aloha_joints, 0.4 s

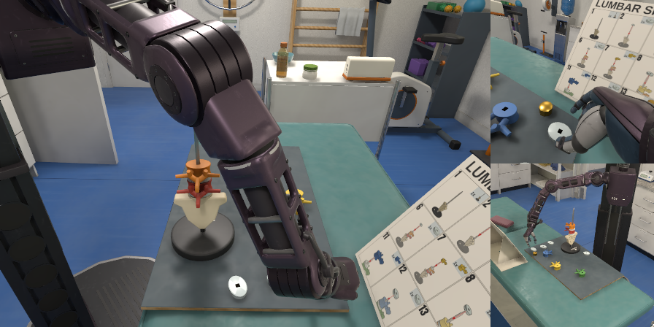R joints 27 81 -106 59 65 39 77, 277 -561 58, 25 40 -88, 84 -54 0, 30, tips 13 10 104, 13 68 105, 5 37 62, -8 34 56, -18 33 50. Torso joints 698. Base. Camera -80 -731 525, 57 63 -53, 75 -67 2
[0.467, 1.408, -1.856, 1.038, 1.128, 0.673, 1.347, 0.37, 0.013, 0.010, 0.104, 0.013, 0.068, 0.105, 0.005, 0.037, 0.062, -0.008, 0.034, 0.056, -0.018, 0.033, 0.050, 0.698, 0.000, 0.000, 0.000]

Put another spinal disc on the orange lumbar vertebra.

[0.411, 1.281, -1.852, 0.891, 1.162, 0.713, 1.346, 0.37, 0.013, 0.010, 0.104, 0.013, 0.068, 0.105, 0.005, 0.036, 0.062, -0.008, 0.033, 0.055, -0.018, 0.032, 0.051, 0.698, 0.000, 0.000, 0.000]
